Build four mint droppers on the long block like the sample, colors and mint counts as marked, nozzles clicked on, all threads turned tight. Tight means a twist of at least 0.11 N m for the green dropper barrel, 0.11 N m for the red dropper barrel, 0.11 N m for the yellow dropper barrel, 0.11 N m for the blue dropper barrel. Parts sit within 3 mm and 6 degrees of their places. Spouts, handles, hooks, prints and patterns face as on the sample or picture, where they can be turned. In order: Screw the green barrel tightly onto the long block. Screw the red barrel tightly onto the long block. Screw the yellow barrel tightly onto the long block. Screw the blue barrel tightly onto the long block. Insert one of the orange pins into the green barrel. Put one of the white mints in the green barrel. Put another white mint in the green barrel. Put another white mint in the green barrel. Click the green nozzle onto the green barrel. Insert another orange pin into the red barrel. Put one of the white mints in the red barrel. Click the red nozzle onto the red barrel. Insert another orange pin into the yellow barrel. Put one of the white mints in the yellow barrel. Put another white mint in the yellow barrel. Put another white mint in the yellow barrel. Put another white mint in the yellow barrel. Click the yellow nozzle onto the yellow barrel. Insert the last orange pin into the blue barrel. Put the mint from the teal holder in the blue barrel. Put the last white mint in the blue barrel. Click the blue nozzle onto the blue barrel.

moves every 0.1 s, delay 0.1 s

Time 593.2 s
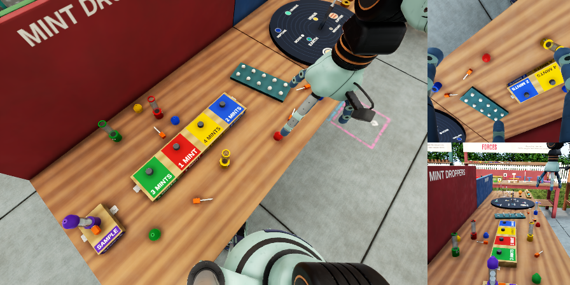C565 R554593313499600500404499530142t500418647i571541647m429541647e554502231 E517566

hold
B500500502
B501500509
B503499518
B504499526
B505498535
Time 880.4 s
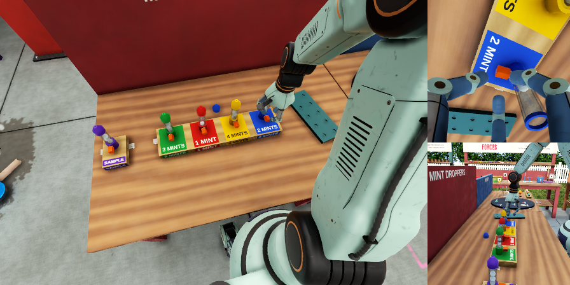C562 R552647359499600507484493598033t500476646i521512646m478513646e549516297 E486562

R499519504t500504500i497498500m504498500
R500508502
R500503501500500500500i497498500m504498500
Rt500504500i497498500m504498500
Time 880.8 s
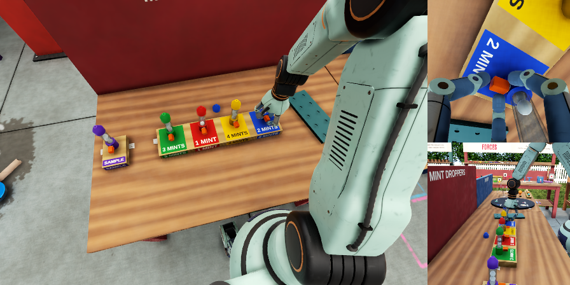C562 R552655361498600508477492597027t500479646i519511646m481511646e550521305 E486562

Ri497498500m504498500
Rt500503500i497498500m504498500
Rt500501500i498499499m502499499
Rt500503499i495497498m506496497
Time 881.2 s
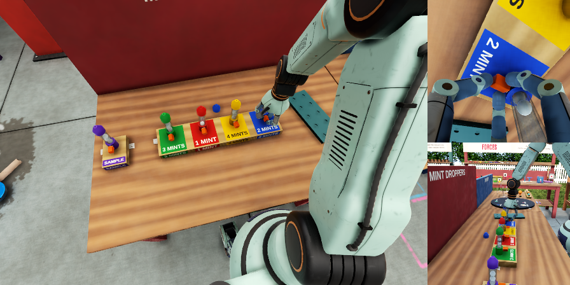C562 R552655361498600508477492597020t500483646i516509646m484509647e550522306 E486562

Rt500505497i492496496m508495495
Rt500503498i495498497m505497497
Rt500499500i498500499m502499499
R499499500t500494501i503502500m497503500
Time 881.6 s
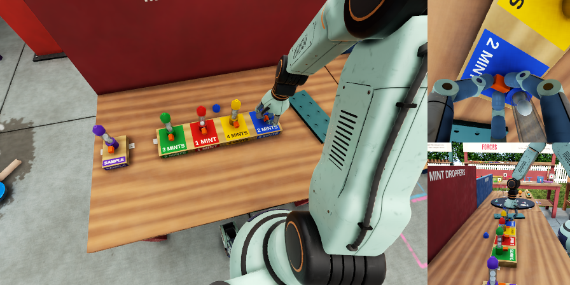C562 R552655361498600508477492597018t500484645i515508645m485508645e550522306 E486562

Rt500492501i506504501m494504501
R500497499t500491501i508505501m492505501
R501489496t500489501i510506501m489507501
R502477492m492505500
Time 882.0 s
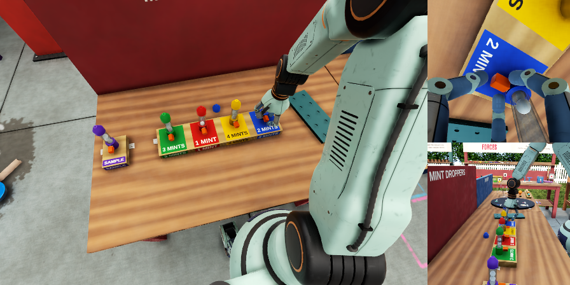C562 R552654360498600508477492597034t500474646i522512646m478512646e550521305 E486562

R501459488499500499500t500495500
R499445486
R493438488i501501500
R486438493498500500500
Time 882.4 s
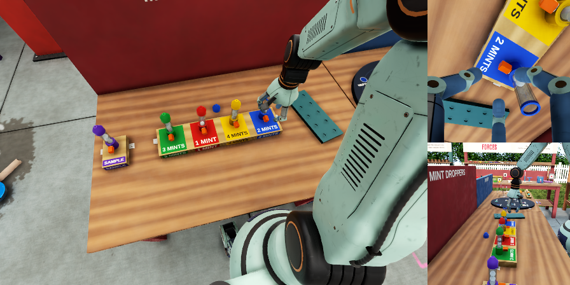C562 R552634355499600508477492597048t500468647i528516647m472516646e549513291 E486562

R474443504
R462454514498500499500
R451472525498500499500
R446492532498500500500
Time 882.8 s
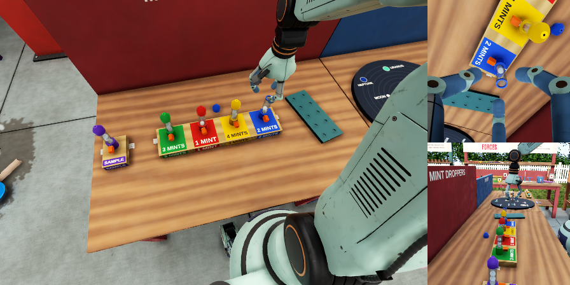C562 R539612358500600506477494597049t500467647i528516647m472516646e546507278 E486562

R447511535498500500500
R450525535
R456538533499500501500
R462546529499500501500
